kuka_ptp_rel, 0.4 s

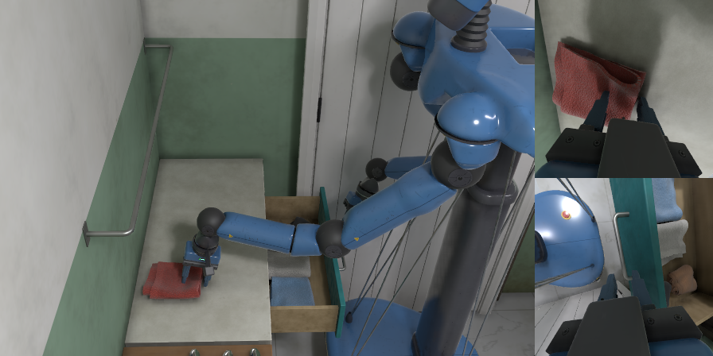R joints 11 -52 131 22 -62 -111, 203 -163 740, 36 27 -89, 93 -1 37, 28. L joints -12 36 61 -3 -83 -78, 682 95 800, 24 0 -97, -97 0 -24, 51. Torso joints 626. Base. Camera 543 1187 2014, -4 -79 -62, -100 4 2

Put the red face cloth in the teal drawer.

R: PTP_REL {A1 -0.04, A2 0.02, A3 0.01, A4 -0.02, A5 -0.02, A6 0.06}
L: PTP_REL {A1 -0.08, A2 -0.81, A3 0.98, A4 -0.43, A5 2.20, A6 0.19}
L: GRIP(42.9)
